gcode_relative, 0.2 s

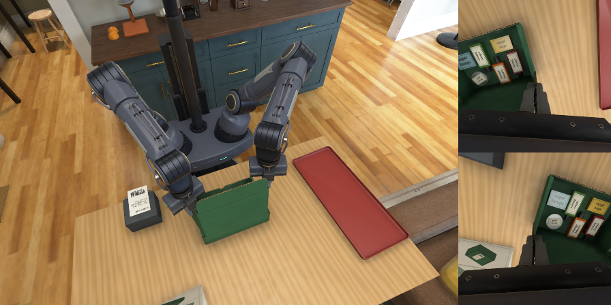R 483 -137 195, 6 0 -100, -36 93 -2, 2. L 481 125 193, 6 0 -100, 34 94 3, 2. Base. Camera 848 -93 901, -60 16 -78, 34 94 -6

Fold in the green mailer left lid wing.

T1 G91 G1 X-15.7 Y12.7 Z-7.5 A2.6 B-5.9 C-16.3 S0.0
T2 G91 G1 X-14.5 Y-13.1 Z-7.1 A-2.9 B-5.7 C15.9 S0.0
